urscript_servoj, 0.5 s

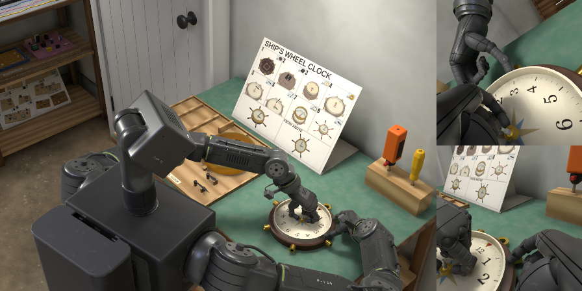R joints 59 56 -78 84 117 -29 2, 570 -194 833, -13 66 -74, 98 20 1, 41, tips 17 3 104, 15 75 106, 5 37 61, -8 34 54, -18 33 49. L joints 76 6 -94 63 91 -45 -21, 555 -108 817, 1 4 -100, -27 96 3, 9, tips 15 -24 90, 15 -55 90, 6 -37 56, -8 -33 51, -18 -33 46. Torso joints 679. Base. Camera -530 -652 2054, 61 48 -63, 61 -79 -1
servoj([1.0259, 0.9702, -1.3631, 1.4666, 2.0347, -0.5127, 0.0386]) # right
rq_move(127) # right
set_thumb([0.017, 0.003, 0.104]) # right
set_index([0.015, 0.075, 0.106]) # right
set_middle([0.005, 0.037, 0.061]) # right
set_ring([-0.008, 0.034, 0.054]) # right
set_little([-0.018, 0.033, 0.049]) # right
servoj([1.3185, 0.1015, -1.6410, 1.1063, 1.5825, -0.7824, -0.3737]) # left
rq_move(226) # left
set_thumb([0.015, -0.024, 0.090]) # left
set_index([0.015, -0.055, 0.090]) # left
set_middle([0.006, -0.037, 0.056]) # left
set_ring([-0.008, -0.033, 0.051]) # left
set_little([-0.018, -0.033, 0.046]) # left
set_torso([0.679])
set_base([0.000, 0.000, 0.0000])

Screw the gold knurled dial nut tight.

servoj([1.0214, 0.9598, -1.3686, 1.4529, 2.0322, -0.5149, 0.0361]) # right
rq_move(134) # right
set_thumb([0.012, 0.004, 0.105]) # right
set_index([0.012, 0.075, 0.106]) # right
set_ring([-0.008, 0.034, 0.055]) # right
set_little([-0.017, 0.033, 0.049]) # right
servoj([1.2458, 0.0229, -1.6150, 1.3291, 0.6246, -1.2700, 1.3737]) # left
rq_move(246) # left
set_thumb([0.015, -0.029, 0.090]) # left
set_index([0.015, -0.052, 0.091]) # left
set_middle([0.005, -0.037, 0.062]) # left
set_ring([-0.009, -0.033, 0.056]) # left
set_little([-0.018, -0.032, 0.050]) # left
set_base([0.000, 0.000, 0.0003])
